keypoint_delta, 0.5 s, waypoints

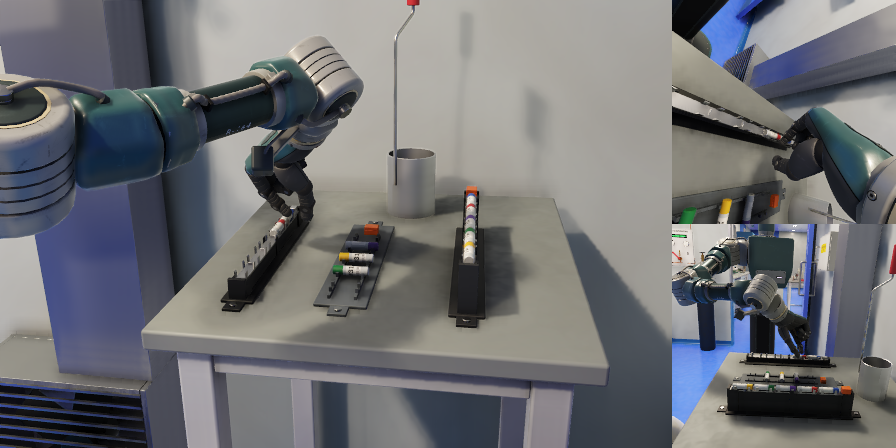R -61 277 851, 27 88 38, -82 0 57, 8, tips 15 30 124, 15 63 126, 6 43 74, -10 40 66, -22 39 60. Base. Camera 1214, -1 33 94, 100 3 0

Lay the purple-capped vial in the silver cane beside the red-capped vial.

R523499511525501442549501462t500500500i500500500m500500500r500500499l501500499 B500500500
